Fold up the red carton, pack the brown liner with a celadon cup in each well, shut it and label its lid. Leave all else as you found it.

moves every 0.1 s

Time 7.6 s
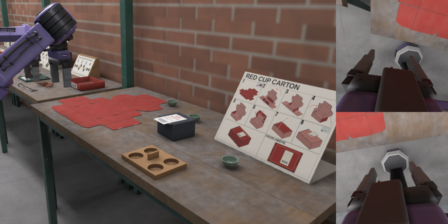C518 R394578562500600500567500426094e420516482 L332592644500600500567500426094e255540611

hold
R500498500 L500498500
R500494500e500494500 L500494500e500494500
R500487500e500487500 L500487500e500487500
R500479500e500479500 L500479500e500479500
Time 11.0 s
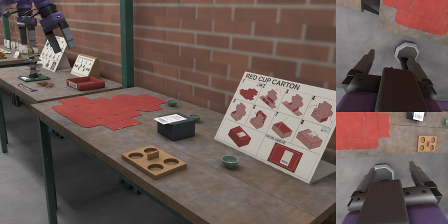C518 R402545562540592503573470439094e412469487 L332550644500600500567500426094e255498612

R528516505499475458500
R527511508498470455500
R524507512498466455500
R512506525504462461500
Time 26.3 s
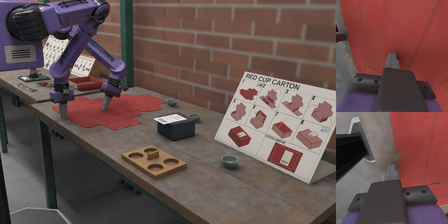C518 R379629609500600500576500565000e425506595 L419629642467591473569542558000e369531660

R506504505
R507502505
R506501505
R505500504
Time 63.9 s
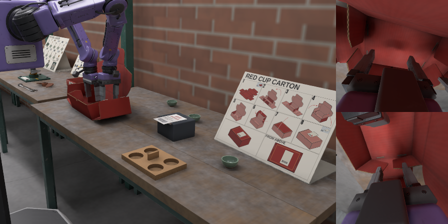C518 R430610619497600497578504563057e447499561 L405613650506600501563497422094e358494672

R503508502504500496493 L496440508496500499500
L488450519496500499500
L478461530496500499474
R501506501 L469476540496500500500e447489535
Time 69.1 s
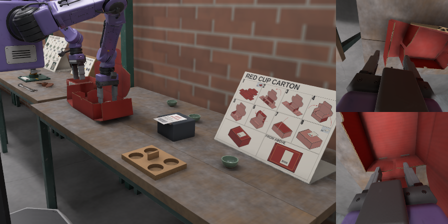C518 R428611618498600499577502563063e447498561 L380599682509599489562486423068e314487697

hold
L502522501497502498500
L504543501493503495500e504537515
L504560500486503490500e491559523
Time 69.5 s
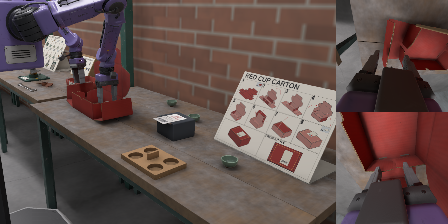C518 R428611618498600499577502563063e447498561 L381607682512598484560480422068e315492699

L503559499482501486500e477570523
L502548498481500484500
L503535496483499485500
L507520493488499489500
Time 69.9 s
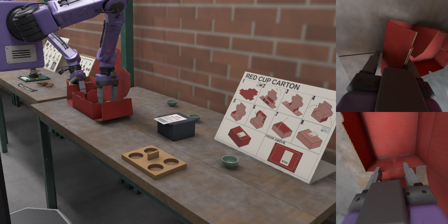C518 R428611618498600499577502563062e447498561 L382623680527589464554455429068e307514705

L510510489493500494500
L512500488498500498500
L511494488500500500506
L508488489502500501500
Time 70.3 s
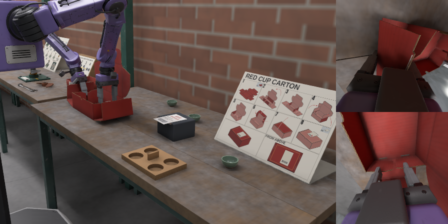C518 R428611618498600499577502563062e447498561 L385623677530587461553451430074e308518705

R500506499 L508483491502500501506
L508480490500500500500
L510478489497500498503
L511477487494500496500
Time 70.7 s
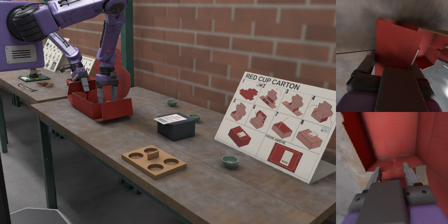C518 R428611618498600499577502563062e447498561 L388616673530587461553451431083e309513705

L513476485492500494506
L514478484492500494500e489507501
L514481483492500494505
L514484483492500494500
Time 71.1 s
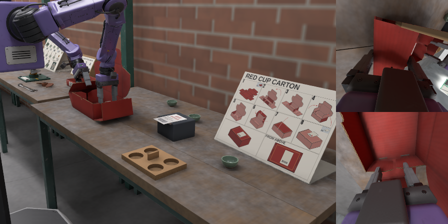C518 R428611618499600499577502563062e447498561 L392608668536581454549441436094e306514705

R500506499500500501503 L514486483491500493500
L513490483491500493500
L511495486492500494500
L506502493496500497500
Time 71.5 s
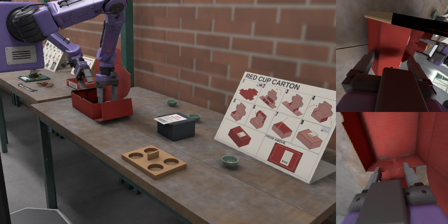C518 R428611618498600499577502563064e447498560 L396605662542573446544432442094e304518705

L500509500501500501487
L498513504509500507500
L498514504516500513472
L499512502522500518500e559447484
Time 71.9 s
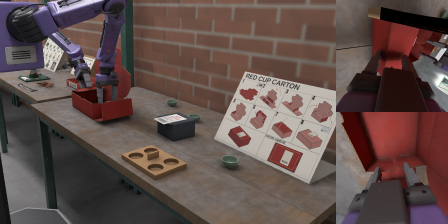C518 R428611618498600499577502563064e447498560 L395609663537580452548440436061e310514705

L500510502527500520490e574438470
L503510505531499518500
L506512508534498514496
L509515512534497507500e593447405
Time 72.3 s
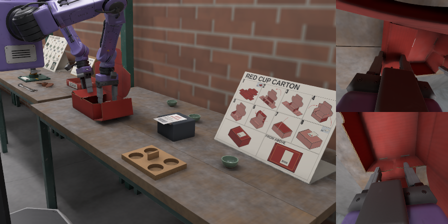C518 R428611618498600499577502563064e447498561 L395613664517598487558479421048e337493691

L510516514532497502500e584465391
L508513511523498500500e556484418
L505507507e524498463
Le500505505
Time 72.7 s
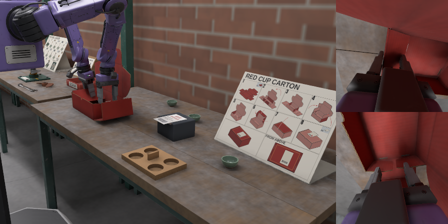C518 R429611617498600499577502563064e447498561 L398617667516598512560500420048e358485664

R500507501499500500500 L502502503501500499497e489508525
R500506500 L504506505504499497500e497509513
R500506500 L507512508510499493497e508513499
L509518511513499491500e513519496
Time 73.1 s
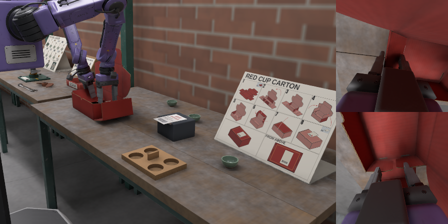C518 R428611617499600498577502563064e447498561 L398618668519597516561501421043e357488669

L510520511513499489460e509525506
L508516511510499491460e502523515
R500507501 L504512508505499494490e500517512
L501510508504498498493e502512505
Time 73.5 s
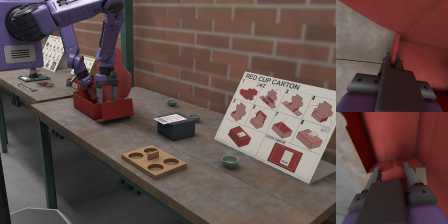C518 R428611617499600499577502564065e447498561 L400622671530592526561502421015e357493672

L500511509503498500493
L498511510503498501493
L498512510503497502500
L497513511504496503500
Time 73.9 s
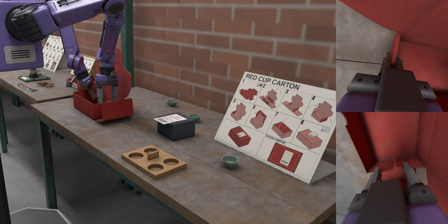C518 R428611617498600499577502563065e447498561 L400622671531591527560503420013e357494673

L496516512505496503509
L496519512505496503500
L497521512505496503500
L498518508
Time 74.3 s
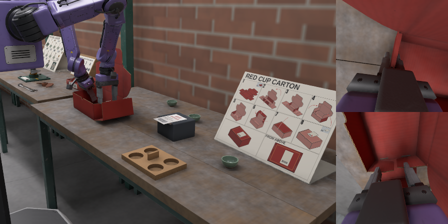C518 R428611617498600499577502563065e447498561 L399625673529591531562507422017e359496671

L498518507502497502505
L498517506
L497516506502498502509
L497516507502498503490
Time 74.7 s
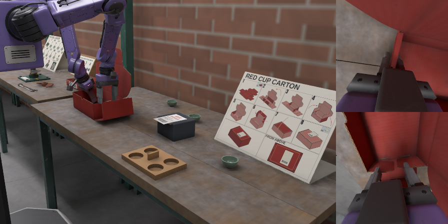C518 R428611617498600499577502563065e447498561 L399626673528591531562507422018e360498672

hold
L498513507
L498513507503498502510
hold
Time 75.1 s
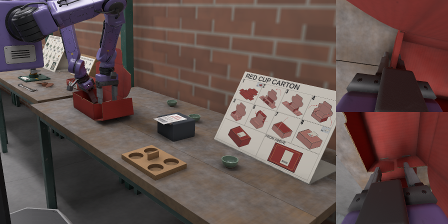C518 R428611617498600499577502563065e447498561 L399627673528591530562507422021e360498672

hold
L500511506503499500500
hold
hold
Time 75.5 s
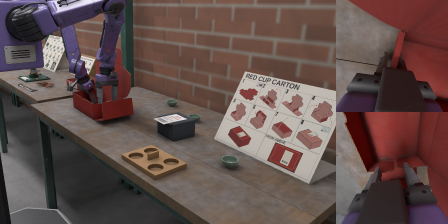C518 R428611617498600499577502563065e447498561 L399627673525592531563509423026e361498670

hold
L501509505
L501506505
L501505505
hold
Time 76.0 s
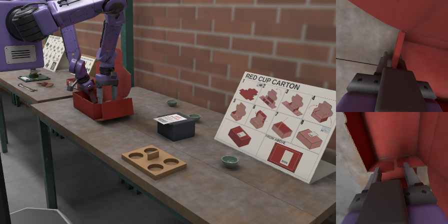C518 R428611617498600499577502563065e447498561 L399627673525592532563509423026e361498669

hold
R501503501500500500504
R501488501
R502471501500501500500
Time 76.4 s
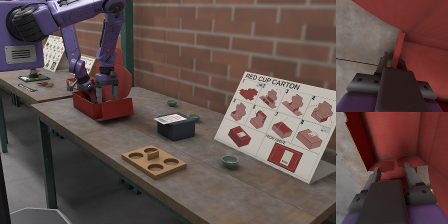C518 R428609617498600498577503563069e447497561 L399627674525591532563510423026e361498670

R505460498500509501500e498476476
R507461493500518502500e498477472
R510473489500531503500e498482474 L501506504
R512483488500539503500e496483478
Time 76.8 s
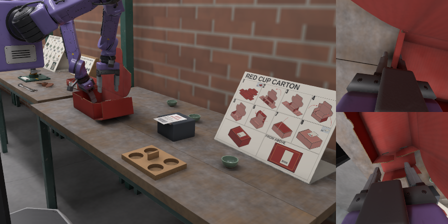C518 R431597614496600500590504543069e446489552 L399627674525591532563509423026e361498670

R513490487500545504500e496486481
R513493487500547504500e496487482
R513496487500547504500e495487484
R513498488500547504500e494488487
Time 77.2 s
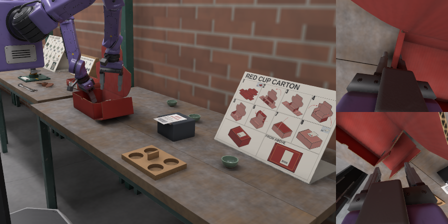C518 R435594609493600504599508489069e445484545 L399627674525591532563509423026e361498670

R512501488500547504500e494489490
R512504490500546504500
R510508491500542504500
R508511493500537503500
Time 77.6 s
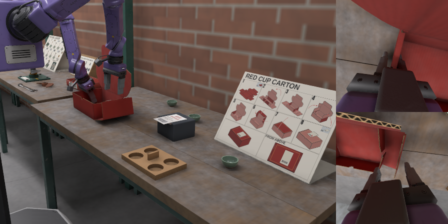C518 R438595605491599509582512444069e443480543 L399627674525591532563509423026e361498670

R506511496499530502500
R504510498499523502500
R503506500500513501500
hold
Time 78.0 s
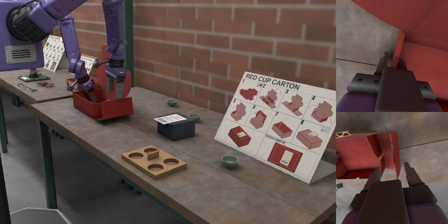C518 R439598604492599511561514422069e441478546 L399627674525591532563509423026e361498670

R501501501500501500500
hold
hold
hold
hold
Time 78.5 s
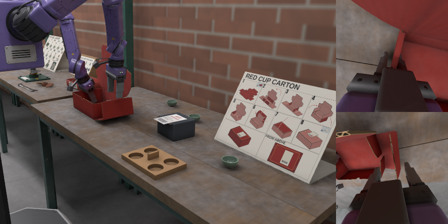C518 R439598604492599511560514421069e441478546 L399627674525591532563509423026e361498670

hold
hold
R501502503
hold
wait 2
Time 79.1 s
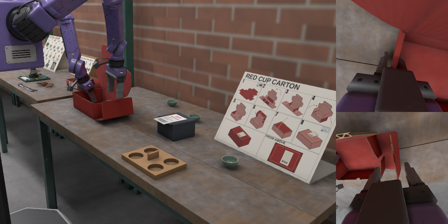C518 R440598604492599511560514422069e441478546 L399627674525591532563509423026e361498670

R501501501
hold
R501504501e503505497
R501522501503501502500e511517500
R501543501507502506500
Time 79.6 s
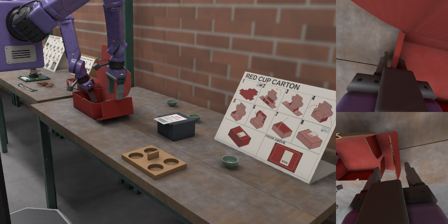C518 R440602604491599513560516422069e442480546 L399627674525591532563509423026e361498670

R500557502513502511500
R499559503518501514500
R498549504520500514500 L501506503
R497536505518500513500
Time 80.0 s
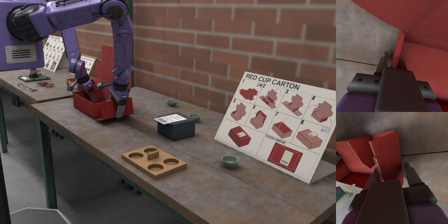C518 R439621605476592532555540427069e452502538 L399627674525591532563509423026e361498670

R496520508513501509500
R493509512508501505500
R491499515503501501500
R491494514500500499506
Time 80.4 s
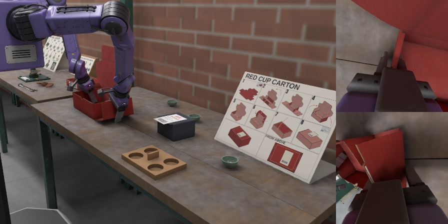C518 R437624608471587540552549430069e454513531 L399627674525591532563509423026e361498670

R493488513498500498500
R494484511498500499505
R493480511500500500500e498487502
R492478512503500502504e498493492
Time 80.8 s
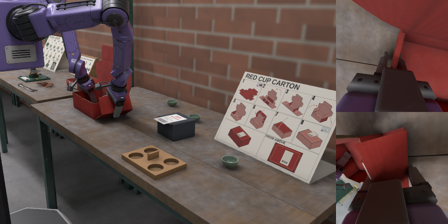C518 R434618612472588539552548429084e453507536 L399627674525591532563509423026e361498670

R491477514506500505500
R490477516507500506506
R489479518508500507500
R488481519508500506504
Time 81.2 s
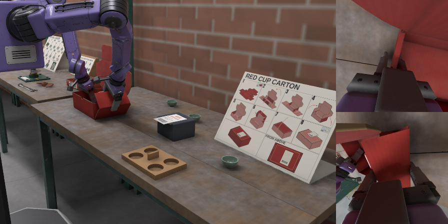C518 R430610617467582546549557434094e453508531 L399627674525591532563509423026e361498670

R487484519508500506500
R487487519509500506500
R488491518509500507500
R490495516508500506500
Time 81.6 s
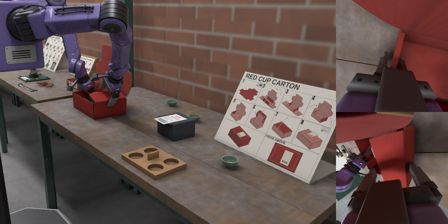C518 R426606622462576553545565439094e453512528 L399627674525591532563509423026e361498670

R495502508504500503500
R501508501498500499487
R503513497490500494500
R502513498483499488480
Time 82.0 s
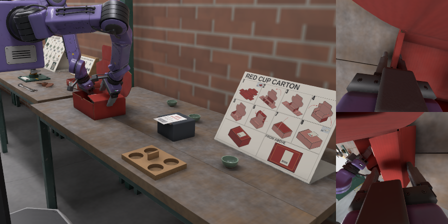C518 R425607623462576552545565439081e453513530 L399627674525591532563509423026e361498670

R501512499477499483500e485437580
R502510501474500480490e469432596
R505511502475501476500e449436603
R508511503479502474500
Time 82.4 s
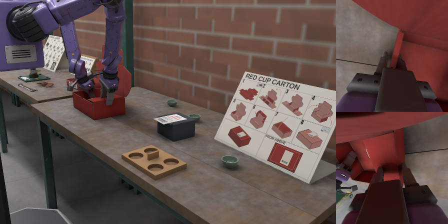C518 R426612623484595525557530424052e445491559 L399627674525591532563509423026e361498670

R509508502486501478500e440467575
R508504502492501487500e468486536
Re498501504
R504502502499500497496e507505496
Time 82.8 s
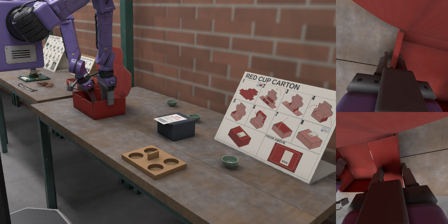C518 R428613623499599516560514421052e432484577 L399627674525591532563509423026e361498670

R507509503498501489500e482501522
R511515507497502480497e450499551
R513519509498503477500e435503561
R513519509502502479500e459512542
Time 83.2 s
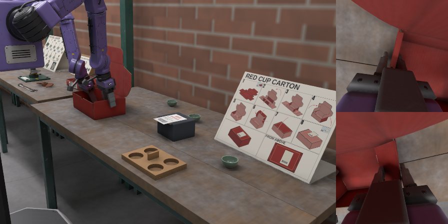C518 R431618625519597513559499420046e421484588 L399627674526591532563509423026e361498670

R513519507505502483500e495521517
R514520506507501485490e523528500
R514516503506501489460e528525493
R510510500504501493464e520515493
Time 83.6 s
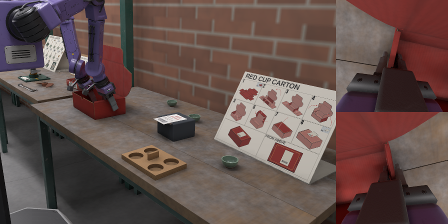C518 R435622625534592520559496419016e423491591 L399627674525591532563510423027e361498670

R506508500e511510496
R506508499
R507508498
R507509497497503496500e500509505
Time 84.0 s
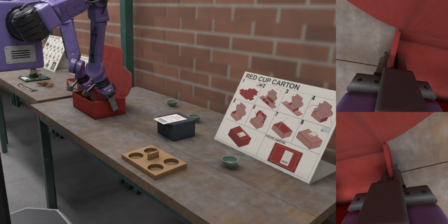C518 R435622625534592522559498420014e427492588 L399627674526591532563509423026e361498670

R508511497496503496500e500511506
R508513496496504496509e503514505
R508516496496504496500e501516507
R509520495496504496500
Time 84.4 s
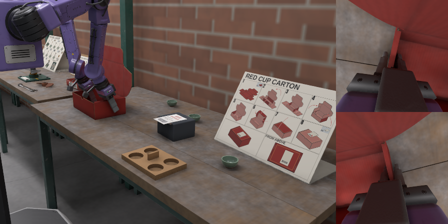C518 R436624625537591519558494419017e428495589 L398627674525591532563509423026e361498670

R507518496496503497505
R506518496497503498500 L502506502
R505518496
R505517496497503499509
